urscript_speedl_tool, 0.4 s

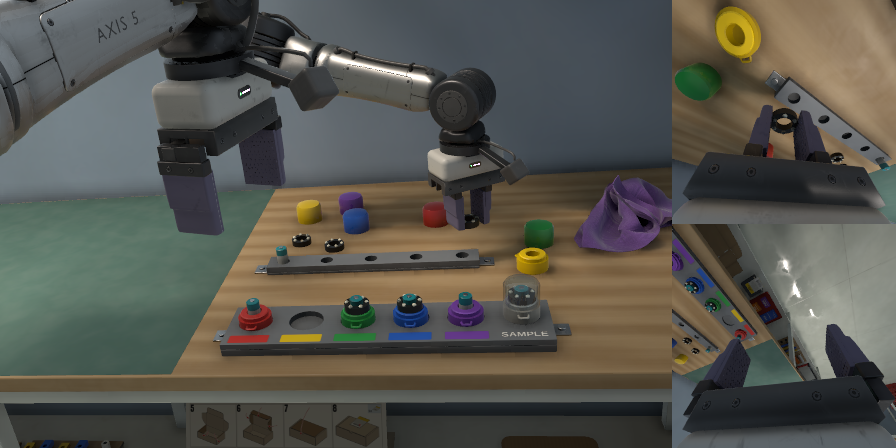R -110 208 554, 0 100 0, -41 0 -91, 94. L 145 427 944, 1 100 0, -94 1 -33, 29. Base. Camera 500, -5 41 91, 99 11 0

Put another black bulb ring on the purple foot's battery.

speedl(in_tool([0.000, 0.000, 0.000, 0.00, 0.00, 0.00]), a=5) # right
rq_move(0) # right
speedl(in_tool([0.198, 0.117, -0.029, -0.01, 0.01, 0.13]), a=5) # left
rq_move(181) # left
set_base([0.000, 0.000, 0.000])
